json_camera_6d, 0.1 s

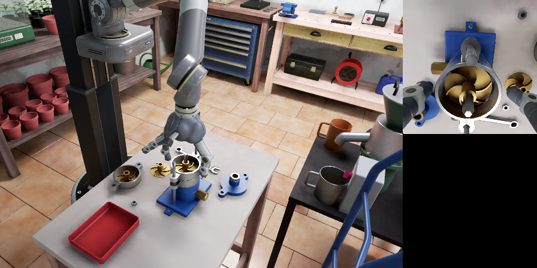R -49 86 872, -5 81 58, -86 -33 39, 105, tips 0 -65 176, 30 125 157, 0 63 178, -30 125 157. Camera 713, 5 -82 -58
{"arm": {"position": [-0.049, 0.086, 0.872], "rotation": [-0.505, 0.481, -0.717, -0.862, -0.330, 0.385], "gripper": 0.105, "thumb": [0.000, -0.065, 0.176], "index": [0.030, 0.125, 0.157], "middle": [0.000, 0.063, 0.178], "ring": [-0.030, 0.125, 0.157]}}

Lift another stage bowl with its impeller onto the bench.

{"arm": {"position": [-0.049, 0.088, 0.875], "rotation": [-0.505, 0.479, -0.718, -0.861, -0.329, 0.387], "gripper": 0.097, "thumb": [0.000, -0.061, 0.176], "index": [0.030, 0.125, 0.157], "middle": [0.000, 0.058, 0.178], "ring": [-0.030, 0.125, 0.157]}}
